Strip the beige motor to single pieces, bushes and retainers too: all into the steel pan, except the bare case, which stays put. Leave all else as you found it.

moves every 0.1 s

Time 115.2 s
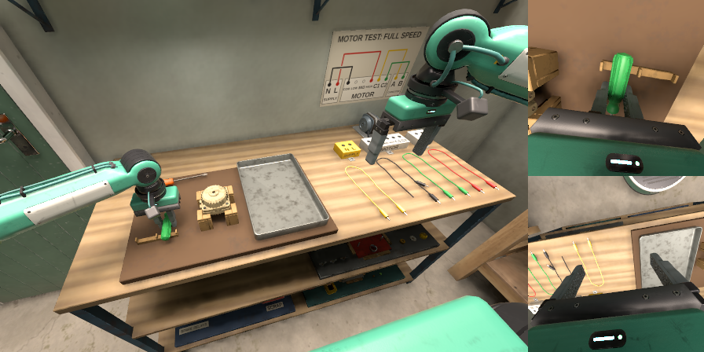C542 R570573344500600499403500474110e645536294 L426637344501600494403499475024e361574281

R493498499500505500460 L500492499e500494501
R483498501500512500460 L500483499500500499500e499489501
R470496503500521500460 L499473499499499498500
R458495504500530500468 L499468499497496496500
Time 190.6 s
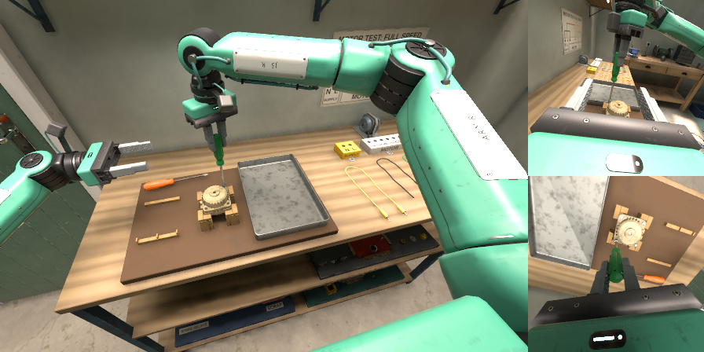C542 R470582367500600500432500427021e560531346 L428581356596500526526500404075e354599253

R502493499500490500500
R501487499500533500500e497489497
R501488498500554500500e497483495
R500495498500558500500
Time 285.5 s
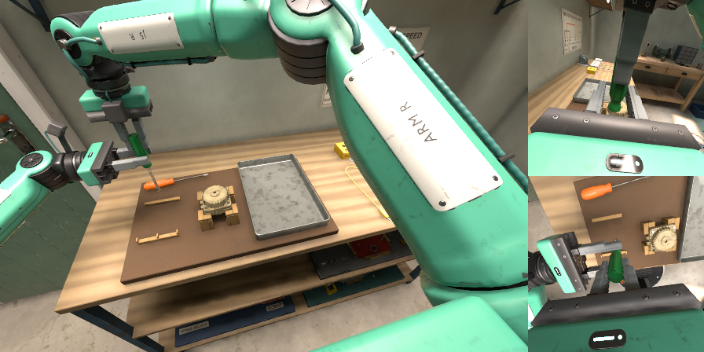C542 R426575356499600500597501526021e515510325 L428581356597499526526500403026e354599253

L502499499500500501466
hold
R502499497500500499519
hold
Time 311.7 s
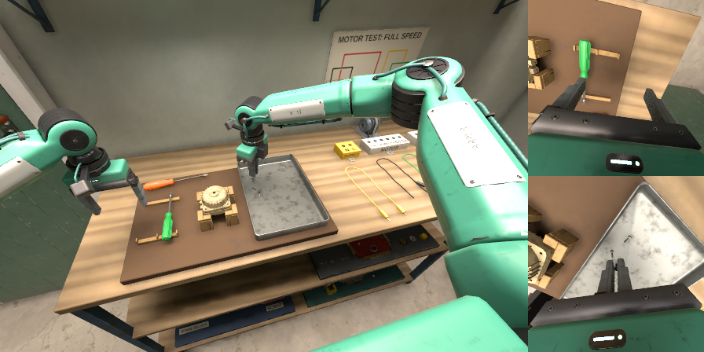C542 R492625386500600499547501588006e571538347 L408608337500600500404500474098e351572266

R508535504 L515499504
R502528501 L528500509
R501517500501500501511 L539501513500499500500
R501507499 L546501515e527499536
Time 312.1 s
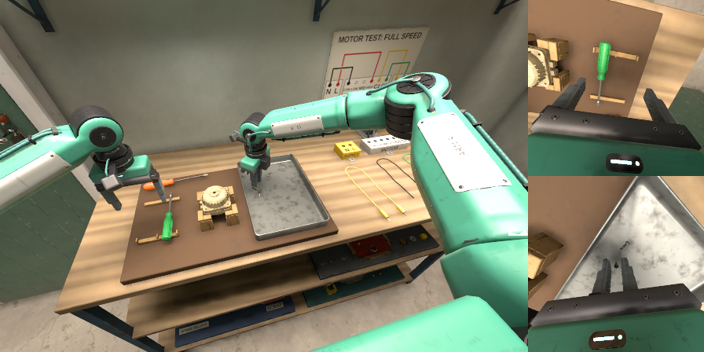C542 R493635386500600500547500588017e571545348 L421608342500600500404500473098e358574275

R501499499 L549501516e527486536
R500489499 L550501516500499500500e530486536
R501478498 L550500516
R504466494500497500500e506481496 L550501516
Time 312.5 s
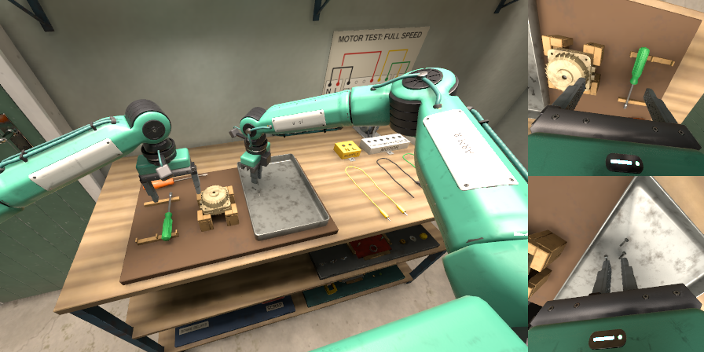C542 R493629386500600500546500589017e572543347 L442609349499600499404499472098e370569290

R508459488500492500500 L549500516501499500500
R515459480500486500500 L543500514
R522463472500480499500 L536500511
R525465469500477499500 L525500508
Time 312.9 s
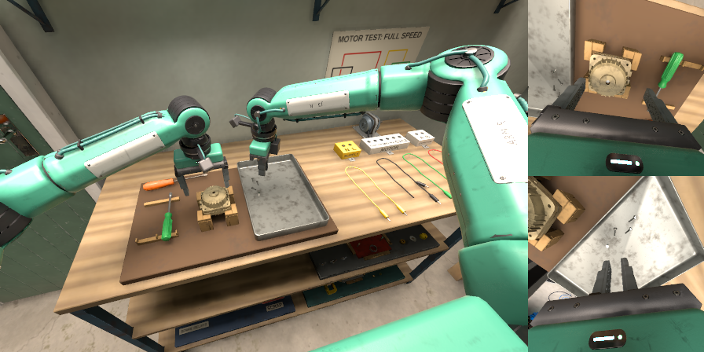C542 R500613377500600500524500597017e581533343 L459610355499600500404499471098e384570301

R525466468500476500500 L516500505
R525467467499476500500 L507500502500499499500
R524467468499477499500e529487484
R522471472500479499500e525488485
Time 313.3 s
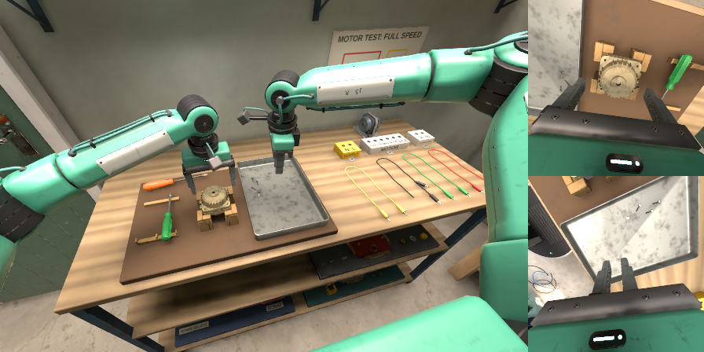C542 R511599364500600500490500600017e596527336 L462610357500600500405500470098e388570303

R518475476500482499500
R512483483499488500500
R507489489499493500500
L499499499
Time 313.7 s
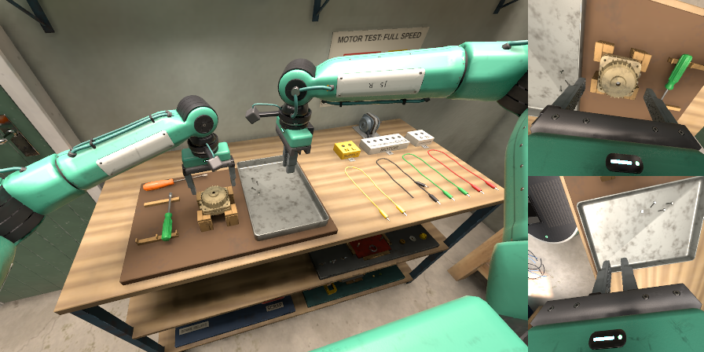C542 R515593358500600500474500597017e603525332 L462610357500600500405500470098e388570303

hold
hold
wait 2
R498498498 L498499498
hold
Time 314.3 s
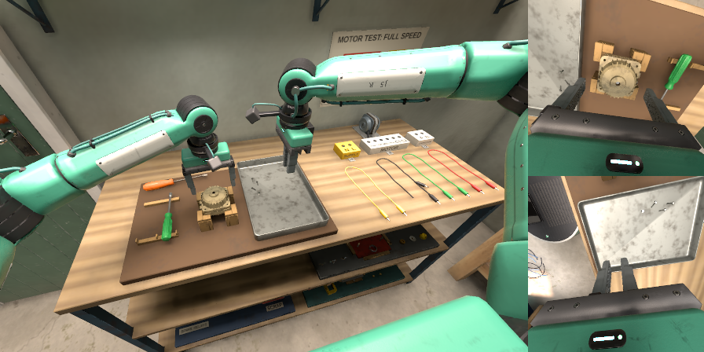C542 R515593358500600499474501597017e603525332 L462610357500600500405500470098e388570303

hold
L499499499
hold
L499501499
L499510499500501500500
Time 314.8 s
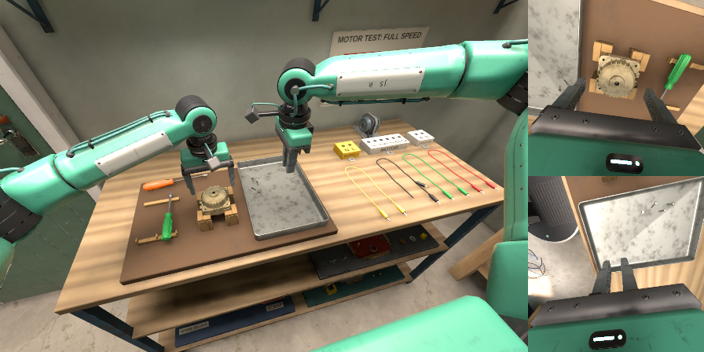C542 R515593358500600499474501597017e603525332 L461610357500600500405500470098e388570303

L498519499
L498523499
L499523499
L500518499
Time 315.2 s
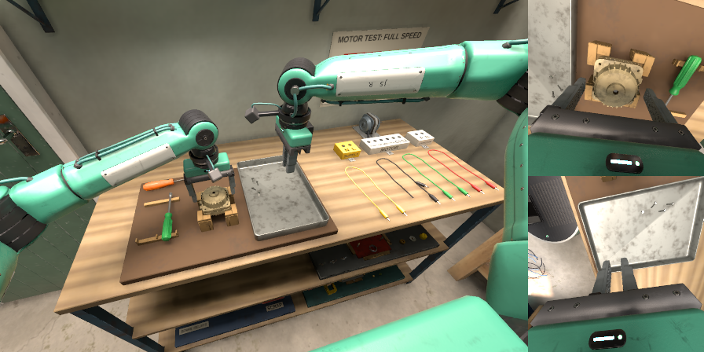C542 R515593358500600499474501597017e603525332 L461619357500600500404500471098e387575302

L500513499
L500506499e500500500
hold
hold
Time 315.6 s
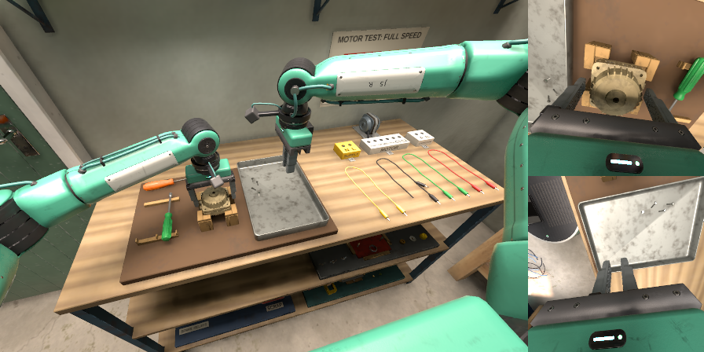C542 R515593358500600499474501597017e603525332 L461623357500600500404500471098e387576302

L499499498501500500460
L499499499501500500460
L500499499500500500460
L499499499500500500460
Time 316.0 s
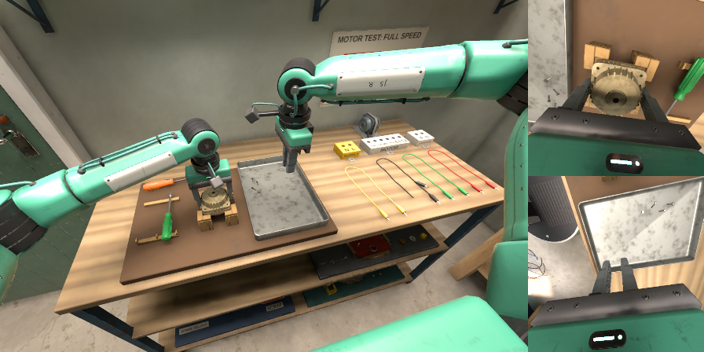C542 R515593358500600499474501597017e603525332 L461623357500600500404500471079e387576302

L499499499500500500490
L499499499500499500490
L499499499500497500490
L499499499500495500500
L499499499500494500500
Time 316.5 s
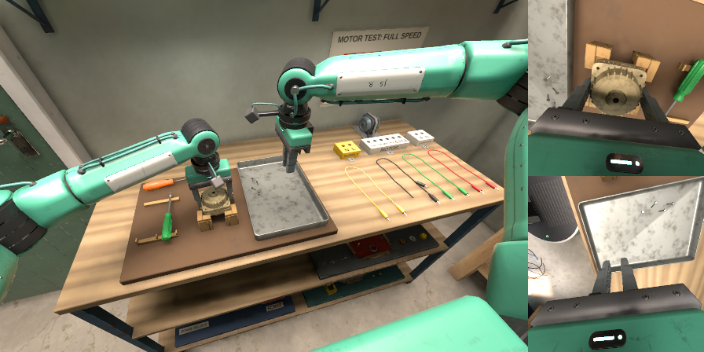C542 R515593358500600499474501597017e603525332 L461623357500600500405500469079e387576302

L499499499500493500500
L499499499500492500500
L499497499
L499495499
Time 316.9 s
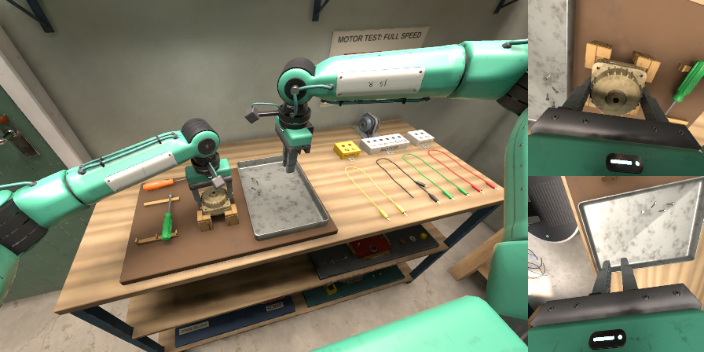C542 R515593358500600499474501597017e603525332 L461623356500600500405500468079e387576301

L499492499
L499490499
L499488499
L499489498
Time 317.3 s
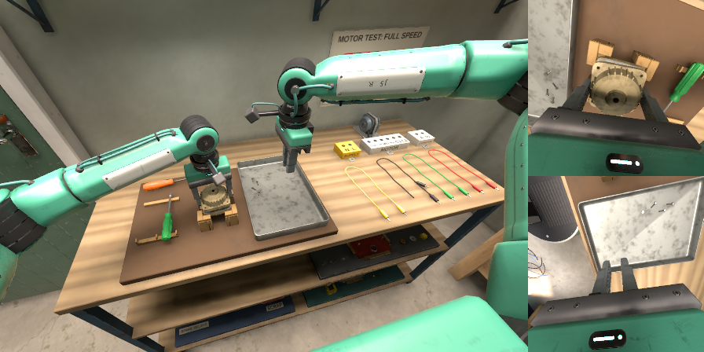C542 R515592358500600499474501597017e603525332 L461620357500600501407500463079e387575301

L500497498
hold
hold
hold
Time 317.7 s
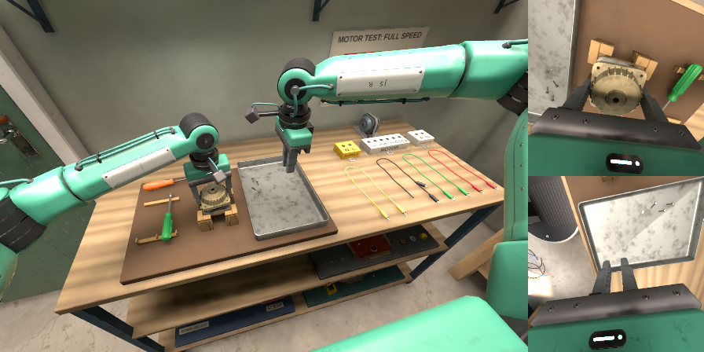C542 R515593358500600499474501597017e603525332 L461620357500600500407500462079e387575302

L500492498
L500484499
L501476499499499498500
L502473499498497496500
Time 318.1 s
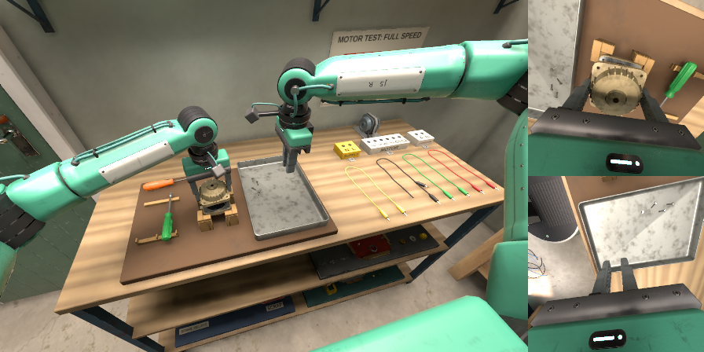C542 R515593358500600499474501597017e603525332 L461614357501600500408501462079e387573302

L504477499495494489500
L507483499493490482500
L508487499491488478500
L509488500491487478500
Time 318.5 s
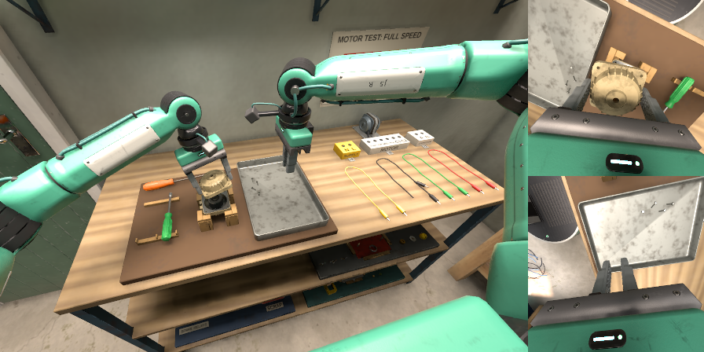C542 R515593358500600499474501597017e603525332 L464607357524597492415517449079e385576300

L510488500491487477500e492520490
R499499499500499500518 L510487500491487477500e492520489
R498498500499499503500 L510486501491487477500
R496496501498499507500 L509486502491487477500
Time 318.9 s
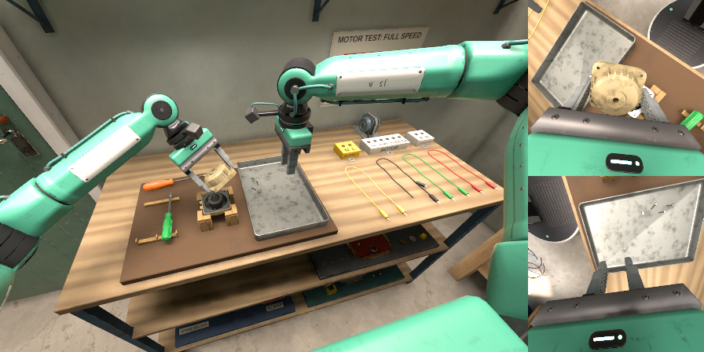C542 R515593358498600499474501596035e604525332 L469602357556582488436534431079e382585296

R493494504496499513500 L509486501491487477500
R489491506494498518500 L509485501491487477500
R487489508492497521500 L508485502491487477500
R487488508492497522500 L507485503491487477500
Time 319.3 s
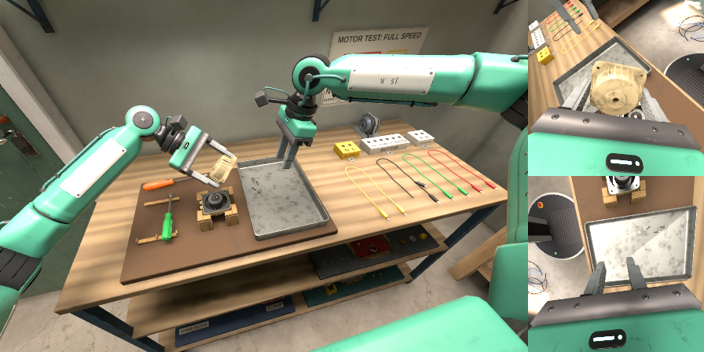C542 R510589361475596490470502595035e610532331 L472596359582557493464541416079e380596290

R487488509492497523500e510521499 L507485503491487477500
R487487508492497523500 L507485503491487477500
R487487508492497522500 L506484504491487476500
R487486508492497522500 L505484504491487476500
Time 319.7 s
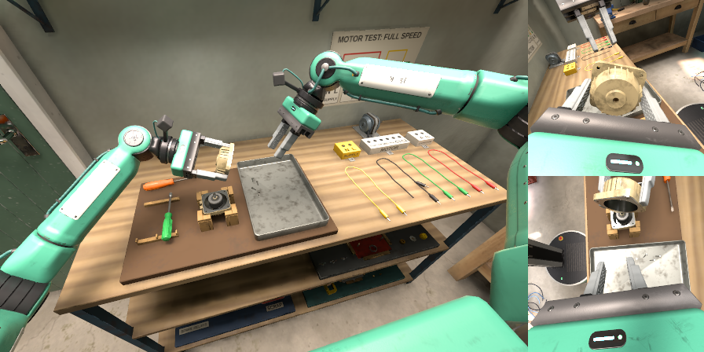C542 R505584365446581477465503594035e615541330 L475590361597525505495536407079e381609282

R487486508492497523500 L505485504491487477500e508530481
R488486508492497523500 L504485504491487477500e510529481
R489485509492497523500 L503484504492487477500
R489485509492498522500 L502485504492487477500
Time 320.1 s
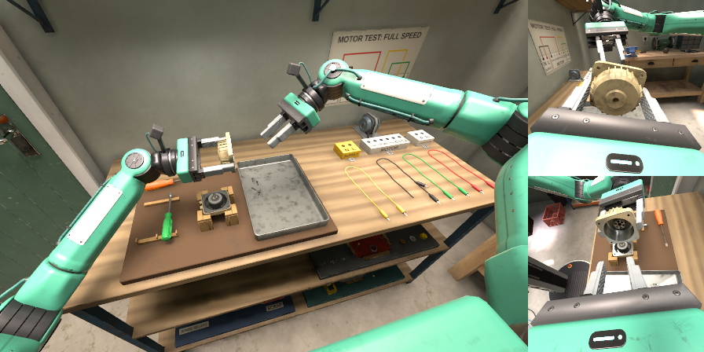C542 R500579369424555466460502592035e615552331 L478583363597493523524520405079e385622274

R488488506493498520500 L501487504492488480500
R485491503494498517500e490520507 L501489503493490483500
R479496496496498512500e486513509 L500492501496493488500
R475502490498499506500 L500495500497496492500
